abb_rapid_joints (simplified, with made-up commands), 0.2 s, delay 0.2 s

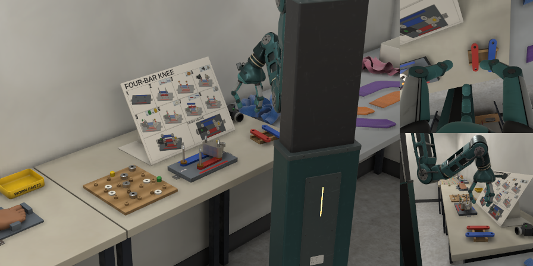R joints 11 0 123 42 -109 119, 371 14 144, -1 0 -100, -36 -93 1, 63, tips 0 -39 153, 34 20 152, -35 20 153. Torso joints 811. Base. Camera -1654 836 1052, 87 -27 -42, -30 -95 -1
MoveAbsJ [10.9,-0.3,122.8,41.7,-109.0,119.1], v10, fine, tool0;
g_MoveTo 62.6;
Set_thumb [0.0,-39.3,152.5];
Set_index [34.2,19.7,152.3];
Set_middle [-34.7,20.0,152.9];
Set_torso [810.9];
Set_base [0.0,0.0,0.0];

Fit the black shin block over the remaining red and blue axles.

MoveAbsJ [8.1,16.5,106.0,37.2,-101.8,127.0], v400, fine, tool0;
g_MoveTo 62.9;
Set_thumb [0.0,-38.9,152.5];
Set_index [34.2,20.1,151.8];
Set_middle [-35.2,20.4,152.6];
